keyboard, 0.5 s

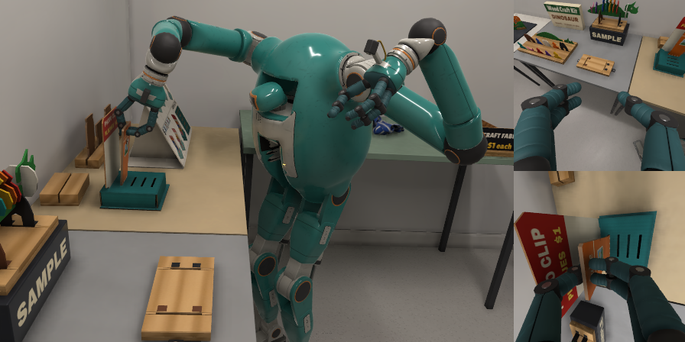R -294 352 1098, -38 93 1, 92 38 5, 0, tips 0 -21 147, 12 -6 135, -12 -5 135. L 186 209 857, -68 64 -35, -39 8 92, 53, tips 0 36 145, 12 -34 147, -12 -34 146. Base. Camera 528, 3 37 93, 100 -7 0

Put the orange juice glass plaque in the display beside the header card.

R> a5 f1 l1
